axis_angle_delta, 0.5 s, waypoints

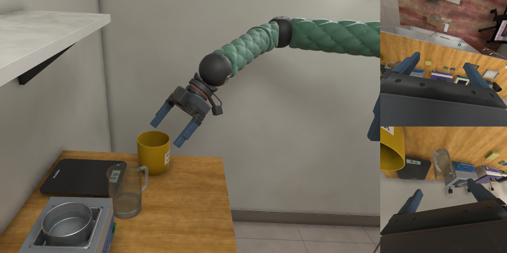R 870 -111 208, 58 41 -71, -58 82 0, 110. L 604 330 432, 0 0 -100, 0 100 0, 110. Camera 821 560 576, -2 -89 -46, -100 -1 5

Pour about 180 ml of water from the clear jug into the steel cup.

right position: -1.2 -0.8 1.8; rotation: 0.03 0.76 0.65 0.2
left position: 0.1 0.0 0.0; rotation: 0.81 -0.58 0.07 0.1
